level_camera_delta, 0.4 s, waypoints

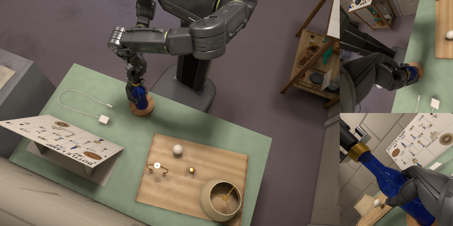R -113 993 502, 67 3 -74, -74 -1 -67, 47, tips 13 7 105, 18 66 106, 4 66 106, -10 68 102, -23 76 91. L -123 832 514, -34 92 -22, -79 -40 -46, 28, tips 13 -20 104, 20 -58 105, 5 -61 105, -8 -36 47, -18 -35 43. Base. Camera 1126, 2 92 39, 100 -2 0

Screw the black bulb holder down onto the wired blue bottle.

R500501500501500500485t498530496i500484498m500490498r500493498l500499500 L499500500499508500506t499503500i500498500m500497500r500501500l500500500 B500500500
